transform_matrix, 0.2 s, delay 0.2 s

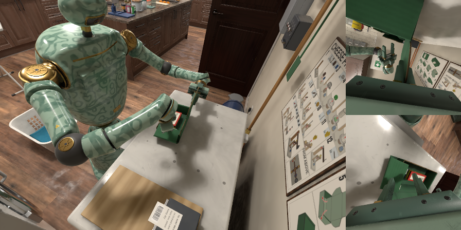R 487 -56 121, -18 41 -90, -63 65 42, 48. L 552 160 124, 8 -99 -13, 99 9 -10, 2. Base. Camera 696 -494 656, -26 67 -70, 90 42 7
right matrix: -0.755 -0.630 -0.182 0.487 -0.641 0.651 0.407 -0.056 -0.138 0.424 -0.895 0.121; gripper: 0.048
left matrix: -0.114 0.990 0.078 0.552 0.123 0.092 -0.988 0.160 -0.986 -0.103 -0.133 0.124; gripper: 0.002
base: 0.000 0.000 0.000

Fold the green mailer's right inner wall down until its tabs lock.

right matrix: -0.983 -0.159 -0.088 0.498 -0.178 0.740 0.648 -0.089 -0.038 0.653 -0.756 0.118; gripper: 0.059
left matrix: -0.114 0.990 0.078 0.552 0.123 0.092 -0.988 0.160 -0.986 -0.103 -0.132 0.125; gripper: 0.000
